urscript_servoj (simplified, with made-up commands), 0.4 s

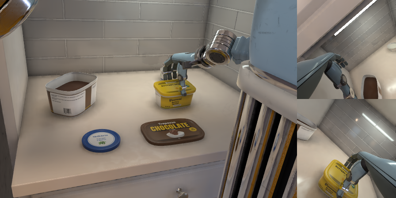R joints 17 13 -38 85 -19 -48 48, 544 -29 972, 12 -2 -99, 99 12 12, 90, tips 16 32 128, 25 138 127, 6 139 128, -11 136 122, -28 136 106. L joints 19 48 3 120 39 -85 24, 518 300 1250, 0 0 -100, -100 0 0, 108, tips 16 -23 126, 25 -155 127, 7 -155 127, -11 -156 122, -28 -156 103. Torso joints 650. Camera -215 353 1284, 85 -33 -41, -33 -94 7
right: servoj([0.2984, 0.2280, -0.6654, 1.4854, -0.3291, -0.8371, 0.8463])
right: rq_move(42)
right: set_thumb([0.016, 0.032, 0.128])
right: set_index([0.025, 0.138, 0.127])
right: set_middle([0.006, 0.139, 0.128])
right: set_ring([-0.011, 0.136, 0.122])
right: set_little([-0.028, 0.136, 0.106])
left: servoj([0.3391, 0.8324, 0.0546, 2.0863, 0.6805, -1.4839, 0.4249])
left: rq_move(0)
left: set_thumb([0.016, -0.023, 0.126])
left: set_index([0.025, -0.155, 0.127])
left: set_middle([0.007, -0.155, 0.127])
left: set_ring([-0.011, -0.156, 0.122])
left: set_little([-0.028, -0.156, 0.103])
set_torso([0.650])

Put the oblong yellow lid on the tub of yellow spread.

right: servoj([0.3663, 0.2260, -0.6621, 1.4427, -0.1920, -0.9145, 0.7771])
right: rq_move(47)
right: set_index([0.025, 0.137, 0.127])
right: set_middle([0.006, 0.138, 0.128])
